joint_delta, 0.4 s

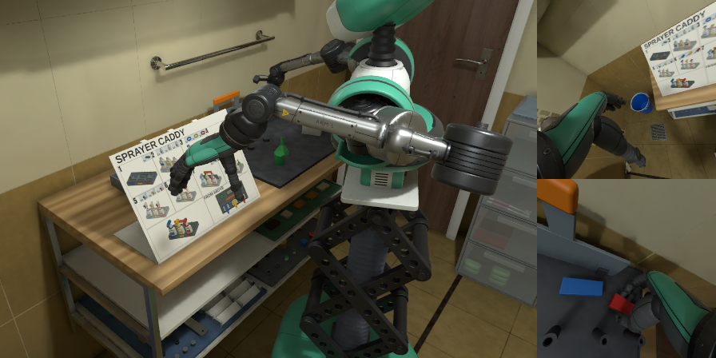R joints 82 62 -115 37 109 -39 16, 489 -678 26, -14 11 -98, 73 -65 -18, 25, tips 15 24 125, 24 64 126, 6 65 126, -10 40 66, -21 39 59. L joints 75 132 -56 132 109 -59 6, 301 438 335, -1 0 -100, -100 0 1, 96, tips 15 12 123, 21 -106 124, 4 -106 125, -12 -107 122, -28 -104 102. Torso joints 294. Base. Camera 22 1106 797, 20 -83 -52, -96 -26 4

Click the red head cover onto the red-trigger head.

R550533486561449483547482t501519495i499493497m500492497r500500497l500500497 L501501499500501500499500
